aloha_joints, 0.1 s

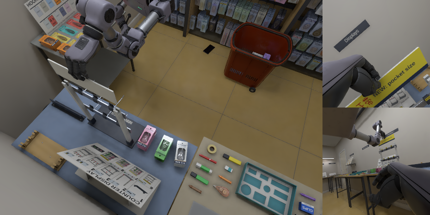R joints -60 14 138 100 -60 -56, 79 -39 53, -16 87 -46, 76 41 50, 22, tips 15 28 124, 22 66 125, 5 65 126, -11 40 66, -27 37 59. L joints 78 11 83 1 -103 0, 661 383 527, 34 9 -93, -92 -15 -35, 0, tips 15 -41 122, 21 -55 126, 5 -55 126, -11 -55 123, -29 -51 108. Torso joints 428. Base. Camera 774 895 1072, -34 -33 -88, -69 72 -1
[1.357, 0.192, 1.447, 0.014, -1.798, 0.005, 0.00, 0.015, -0.041, 0.122, 0.021, -0.055, 0.126, 0.005, -0.055, 0.126, -0.011, -0.055, 0.123, -0.029, -0.051, 0.108, -1.054, 0.245, 2.409, 1.748, -1.045, -0.971, 0.23, 0.015, 0.028, 0.124, 0.022, 0.066, 0.125, 0.005, 0.065, 0.126, -0.011, 0.040, 0.066, -0.027, 0.037, 0.059, 0.428, 0.000, 0.000, 0.000]

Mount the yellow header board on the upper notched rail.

[1.395, 0.202, 1.355, 0.032, -1.802, -0.003, 0.00, 0.019, -0.073, 0.104, 0.019, -0.032, 0.114, 0.005, -0.046, 0.122, -0.011, -0.050, 0.121, -0.030, -0.051, 0.108, -1.054, 0.246, 2.409, 1.748, -1.044, -0.971, 0.23, 0.015, 0.028, 0.125, 0.023, 0.066, 0.125, 0.005, 0.065, 0.126, -0.011, 0.040, 0.066, -0.027, 0.037, 0.059, 0.428, 0.000, 0.000, 0.000]
